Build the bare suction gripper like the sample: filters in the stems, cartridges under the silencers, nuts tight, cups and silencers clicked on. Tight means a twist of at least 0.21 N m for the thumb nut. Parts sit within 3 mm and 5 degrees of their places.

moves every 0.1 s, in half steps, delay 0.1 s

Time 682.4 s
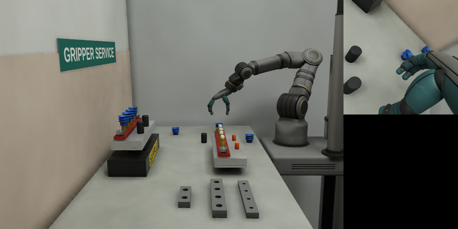C511 R557572628500600499406500533057t512505604i520574605m505574605e660514627

R516540621502544498500e489474476
R516542615502544498500e475468475
R514542603502546500500e463462475
R513540587502546500500
R508536564502544500500
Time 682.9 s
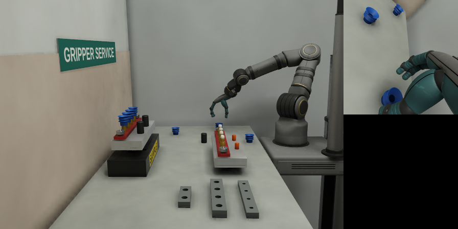C511 R561581652500600499423501564057t512504604i520574605m505574605e654507622

R504530542502542500500
R501520522502528500500
R500508510502514500500
hold
hold
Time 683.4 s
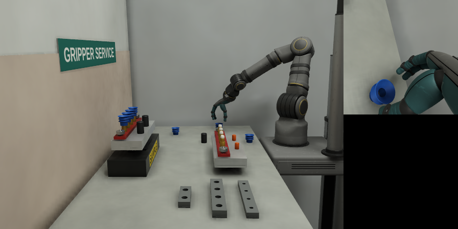C511 R561585658500600500437500578057t512504604i520574605m505574605e646501617

hold
R496516500t500504500i500497500m500497500
R496532498t500506500i500494500m500495500e472492497
R494542498
R496542498t500505500i500495500m501495500
R498532500t500505500i500495500m501495500
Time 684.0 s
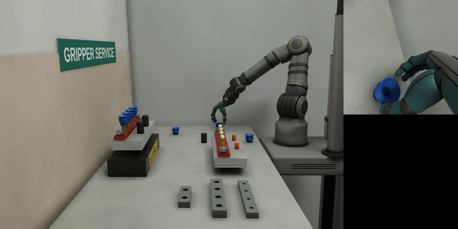C511 R561590658500600500437500578047t513510604i520568605m505570605e639499616

R500522500i500495500m500495500
Rt500504500i500495500m500495500
R500504500t500504500i500495500m500496500
Rt500504500i500495500m500496500
Rt500504500i500495500m500496500
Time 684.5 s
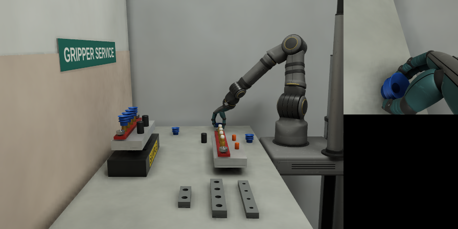C511 R561594658500600500437500577034t513515604i520561605m506563605e636499615

Rt500499500i500501500m500496500
Rm500496501
Rt501505499i499497499m500499500
Rt501514498i499492499m500496499
Rt501513498i499493499
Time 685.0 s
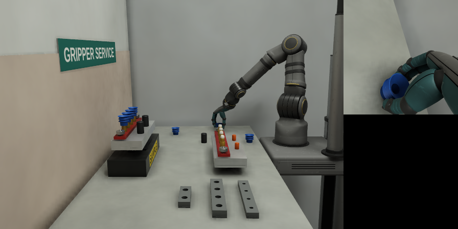C511 R561594658500600500437500578031t513516604i520560605m505559605e636499615

Rt501513498i499493499m500495498
Rt501515496i499492498m499493497
Rt501516496i499491498
Rt501517496i499489498m500492498
Rm500492498
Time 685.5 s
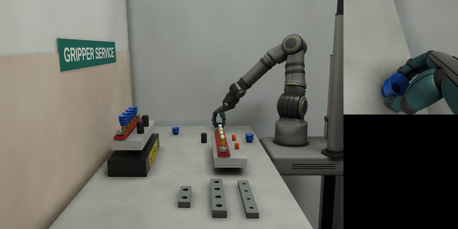C511 R561594658500600500437500578026t513520604i520558605m505558604e636499615

Rt501517496m500491498
Rt501518495i499489497
R498488494500496500500t501519495i499489497m500491497
R497476484500492500500i499489497
R493466462500488500500t502520494
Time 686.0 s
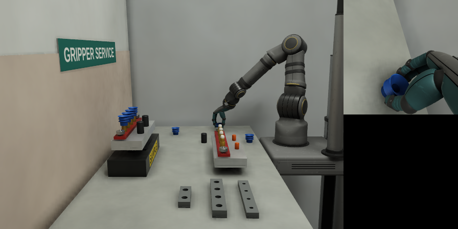C511 R561593657500600500436500577022t512521604i520556605m506556605e638499615

R490462438498484498500m499491497
R487456411500482498500t502520494i498489497e560520510
R484452395500482500500t502522493i498488497m499490496e556524514
R480450385500482500500e540520513
R474450383498482500500i499488496e519514515
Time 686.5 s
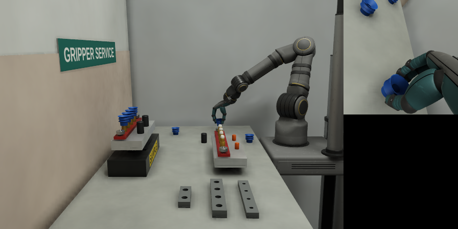C511 R558583640500600500427500568021t512522604i519555605m505555605e650503616

R474450379498482500500e503508516
R478454377498482500500e493504514
R485460373498480500500e486500511
R491466372498480498500e478496507
R491468372498482498500e468490501
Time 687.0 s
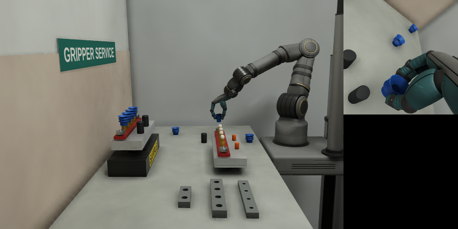C511 R554573612500600501418500557020t512522604i520554605m505555605e649503619

R487466373498482500500e458482490
R483464373498482500500e451478480
R481466371498480500500e447474470
R481468371498482500500e445476462
R481468371498482500500
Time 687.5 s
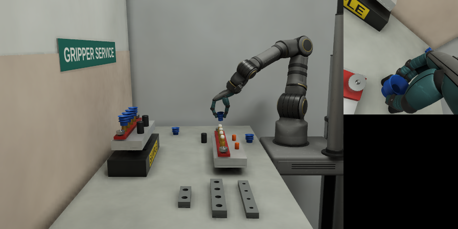C511 R551565582500600501410500544020t512522604i520554605m505555604e638498613

R483470373498482500500
R483472373498480500500
R483476373498480500500
R481478373498482500500
R483484373498482500500
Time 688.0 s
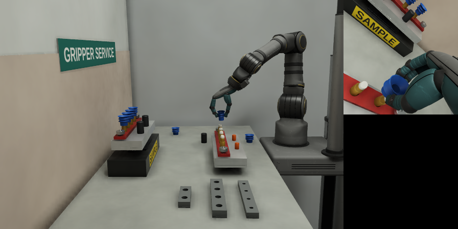C511 R547558553500600500405500531020t512522604i520554605m505555604e627494598

R482490377498482500500
R484502389498480500500
R485514407498482500500
R490526436498482502500
R493532464498482502500
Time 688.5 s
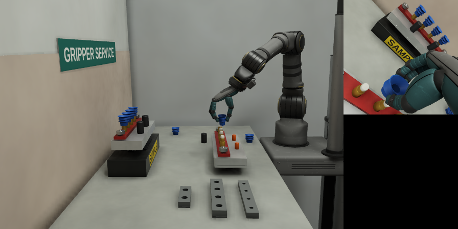C511 R544558527501600500401501517020t512522604i520554605m505555604e620495582

R497522486t504522492
R498510498
hold
R500500502500500500500
hold
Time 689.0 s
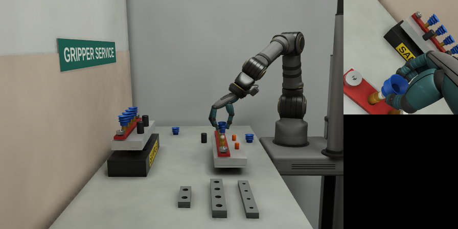C511 R543562523500600499401500510020t513523604i520555605m505555605e620495581

hold
R500502504
R500508506
R500510506
R498512504
R498510502
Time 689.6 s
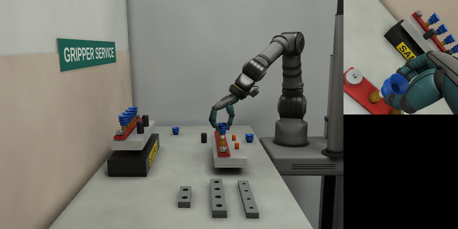C511 R543564524500600500401500510021t513522604i520555605m505555605e620495581

R498512502
R500510502
R500510504
R500510502
R500512502t501524493m500490497
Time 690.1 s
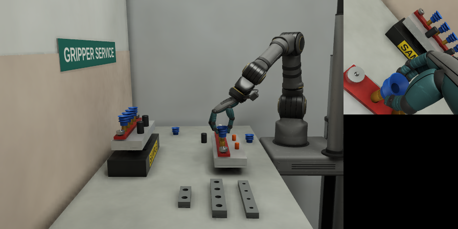C511 R543566524500600500401500510024t513520604i520556605m505556605e619496580

R498512502
R498510502
R500512502
R500510502t504526492
hold
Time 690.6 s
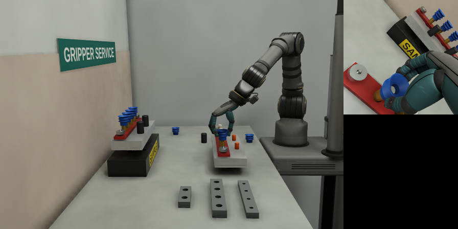C511 R543569524500600500401500510027t511518605i521557606m506557606e619496579

R500502502
hold
hold
R500508502t505534487i497481494m499485494
R500514502t506536485i497480493m499484493
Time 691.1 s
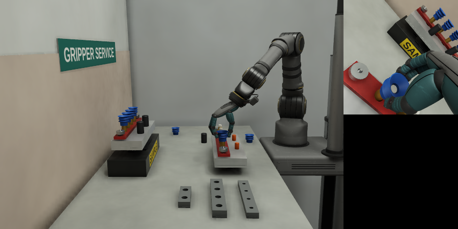C511 R543570524500600500401500510028t512518605i521558606m506557606e619496579

R500520502
R498524502t506536485i496480493
R498524502
R500522500
R500514500
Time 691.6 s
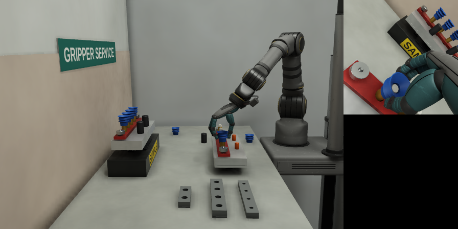C511 R543571524499600499400499510027t511518604i521557605m506557605e619496579

R500504500
R500496502
R500492502t505537485i497481494
R500492502
hold
hold
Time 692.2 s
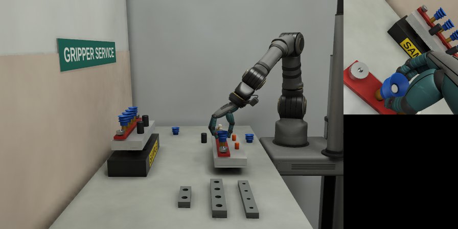C511 R543570524500600500401500510028t511518605i521558606m506557605e619496579

R500496500t502520495i498490497m499491497
R500500500t501500500i499500500m500499500
Rt500499500i500501500m500501500
R500500502t500499500i500502500m500501500
Rt500499500i500502500m500502500
Rt500498500i500502500m500502500
Rt501493499i500507499m500508499
Ri499509499m500511499
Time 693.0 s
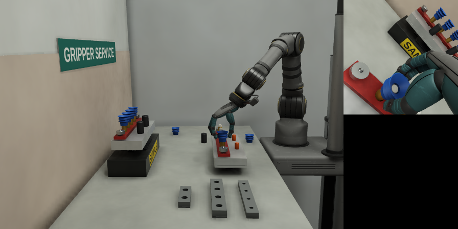C511 R543570524500600500401500510037t511513605i521563606m506562605e619496579

Rt502496500i499507500m500507500
Ri499503500
R500500504
hold
hold
hold
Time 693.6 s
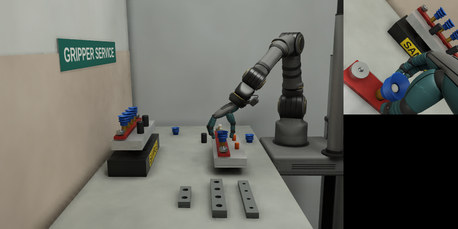C511 R543570524500600500401500510048t513509605i520569605m506569605e619496579

R498484500t500498500i500503500m500503500
R498468500t500496500i500505500m500505500
R496446504500504500500t500496500
R496432512500510500500
R487424536500518500500
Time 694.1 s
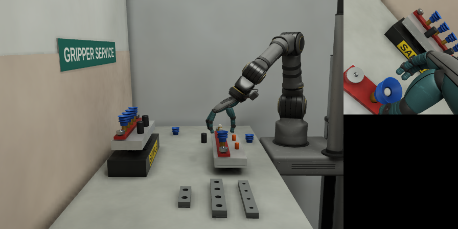C511 R543562525500600500401500513056t513505605i520574605m506574605e620495581

R480426563500522500500
R471442591500524500500
R466462607500524498500
R462484617502524498500
R460496619502524500500
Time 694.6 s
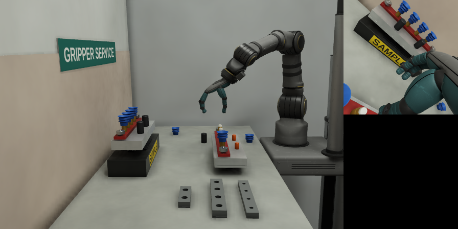C511 R537550544501600499405501530056t513505605i520574605m506574605e622494589

R462506619502524500500
R462512619500524500500
R462520619500524500500
R462524619500524500500
R464526617502524500500
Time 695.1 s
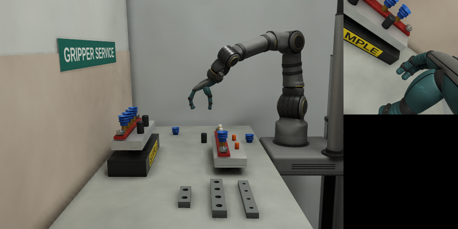C511 R528554571501600499412501548056t513505605i520574605m506574605e623494592

R464528617502524500500
R464532615500524502500
R464534615500524502500
R464536613500524500500
R462538613502524500500e451510468
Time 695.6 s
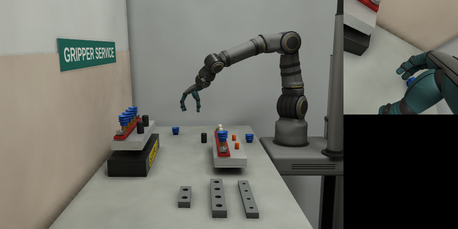C511 R520561597501600499423501564056t513505605i520574605m506574605e617495590

R462540613502524500500e441514464
R464540611502524502500
R466544611500524502500
R464548609500524502500
R464550607500524502500
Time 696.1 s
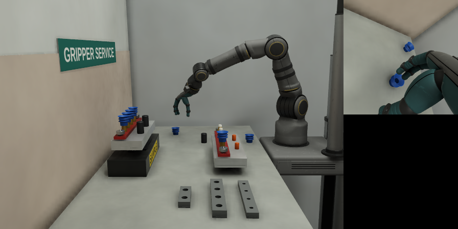C511 R512571623501600500437501577056t513505605i520574605m506574605e602500584

R466552601502524500500
R473550589502524500500
R475548571500522500500
R482540551500524502500
R489534534500522502500
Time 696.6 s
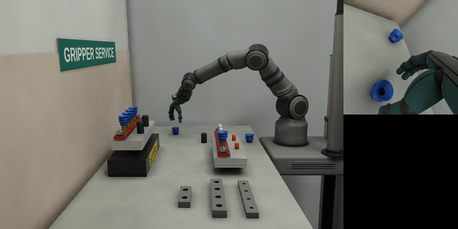C511 R505582642501600500453501588056t513505605i520574605m506574605e586509586

R495522516502516502500
hold
R500502502
hold
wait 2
R500498500
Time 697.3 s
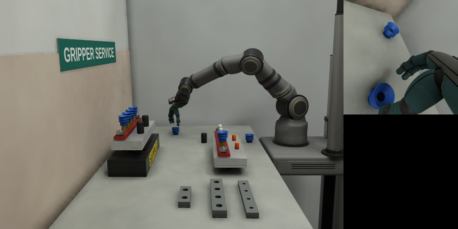C511 R505585644500600501459500591056t513505605i520574605m506574605e583512586

hold
R500498498
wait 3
R502514500498500500500t500502500i500497500m500497500
R504530498t500505500i500495500m500495500
R504542498i500495500m500495500
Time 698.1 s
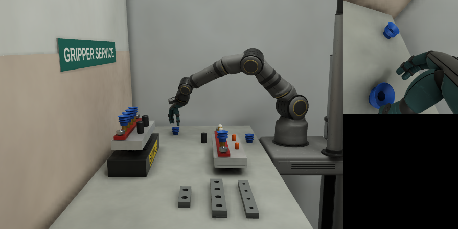C511 R505586644500600500459500591054t513506605i520572605m506573605e582512585

R502542498t500504500i500495500m500495500
R500534500t500504500i500495500m500495500
R500522500t500504500i500495500m500495500
R500512500t500504500i500495500m500495500
Rt500504500i500495500m500495500
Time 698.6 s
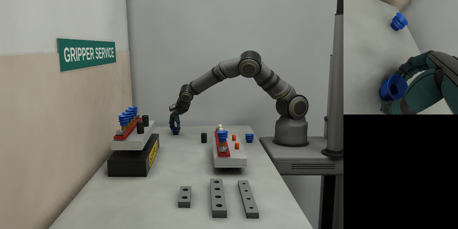C511 R505594643500600500459500591040t513512605i520565605m506565605e580514585

Rt500504500i500495500m500495500
Rt500505500i500495500m500495500
Rt500505500i500495500m500495500
Rt500501500i500499500m500499500
Rt501510498i499496499m500496498
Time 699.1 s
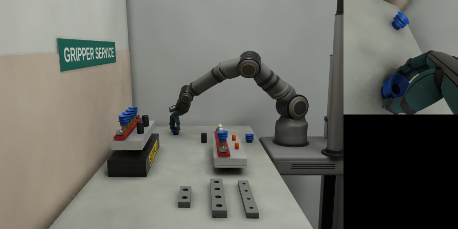C511 R505594643500600500459500591031t513515605i520559606m506559606e580515585

R502496500500498500500t501519495i499492498m500492497
R502486496500494500500t502526492i498488496m499489495
R507474486500490500500t502523493m499489496
R513466464500482500500t502523493i498486496m499487495
R522460441500476500500i499487497m500488496
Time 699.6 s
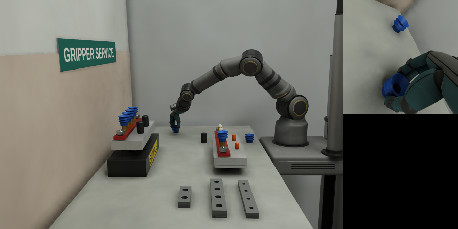C511 R506591640500600500453500588024t513520604i519557605m505556604e584511584

R531456417500472500500
R538454401500472500500
R542456389500472498500
R542456385498472498500
R542458385498472498500
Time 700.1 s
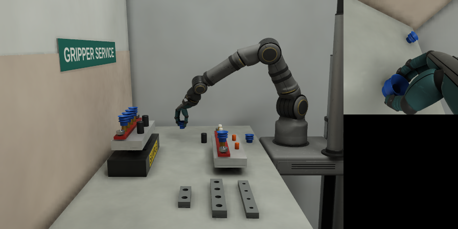C511 R515580618500600500435500576021t513521604i520555605m506555604e602500581

R544458386498472498500
R544460384500472498500
R544462384500472500500
R544462384500472500500
R544464384498472500500
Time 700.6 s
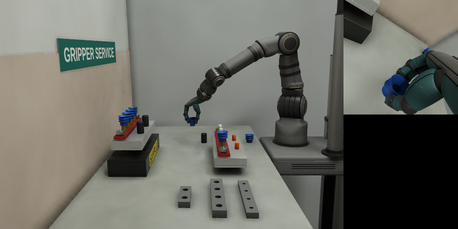C511 R525571591500600500419499559021t513521604i520555605m506555604e619494591

R544464384498472498500
R542466381500472498500i499491497m499492497
R542466381500472498500
R542468381500472498500
R544472382498472500500
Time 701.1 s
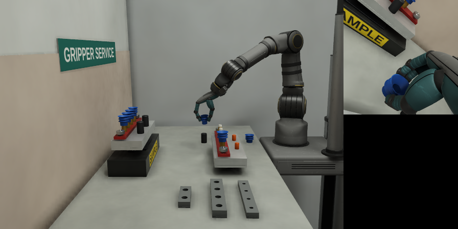C511 R535564563500600500408500539021t513522604i520555605m505555604e624494596

R542476385498472500500
R538484395498472500500
R533490409500472498500
R524502433500472498500
R518510455498472500500
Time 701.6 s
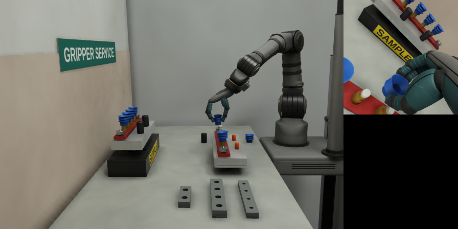C511 R544560540500600501402500518021t513522604i520555605m505555604e623494592

R509512478498482500500
hold
hold
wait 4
R498498504
hold
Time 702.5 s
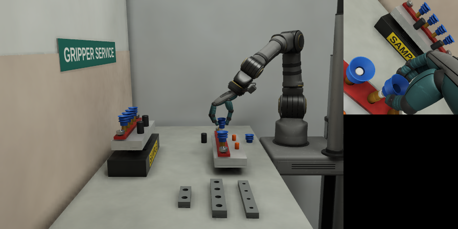C511 R545562537500600500401500510021t513522604i520555605m505555604e624494592

hold
R498500502t500520494i499490497
hold
hold
R498502500
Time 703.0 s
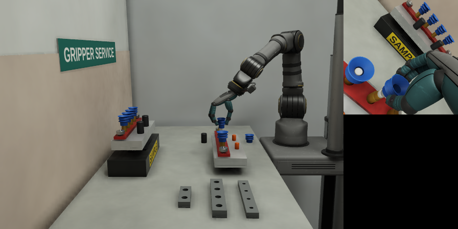C511 R545562537500600500401500510021t511522604i520555605m505555604e623494592

R498506500
R498508500
R500510500
R500512500t503520494
R500512502
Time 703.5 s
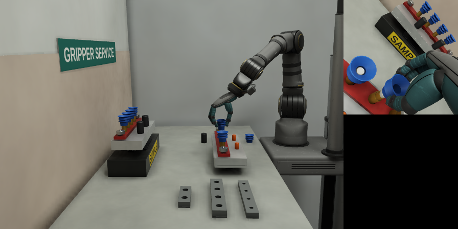C511 R545564537500600500401500510022t511521604i520555605m505556605e623494591

R498512502
R498512502
R498512502
R500512502
R500510502
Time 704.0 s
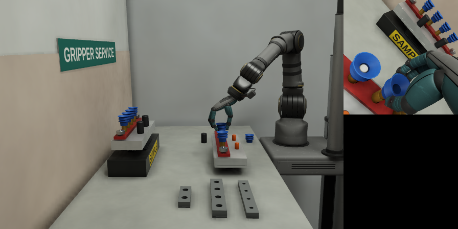C511 R544567537500600500401500510025t511519604i521557605m504557605e623494590

R500512502t504523492
R498512502
R498512502
R498508502
R500504502
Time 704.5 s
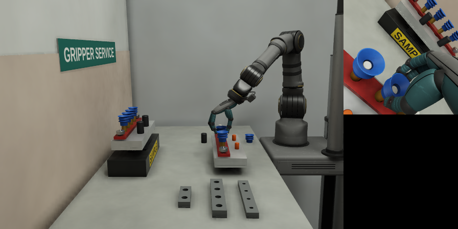C511 R544570537500600500401500510027t513518604i521558605m504557605e622494589

hold
hold
hold
R498506502t503532488i496483494m501485494
R498512502t503534487i496482494m500484494
R500518502
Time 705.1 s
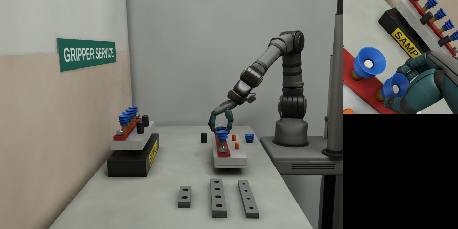C511 R544570537500600500401500510027t513517604i520558605m505557605e622494589

R500522502
R500524502
hold
R500512502
R500502502
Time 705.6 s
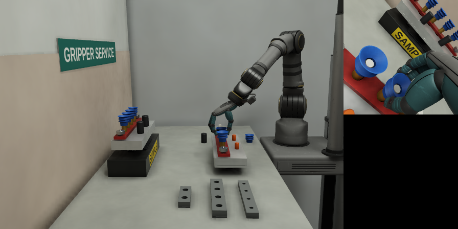C511 R544571537499600499400499510027t512518604i520558605m504557605e622494588

R500496502
R500492502
R500492502t504535486i498483494m501484493
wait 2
R500496502t503527491i498487496m500487495
R500498502t501510498i499496499m500495498
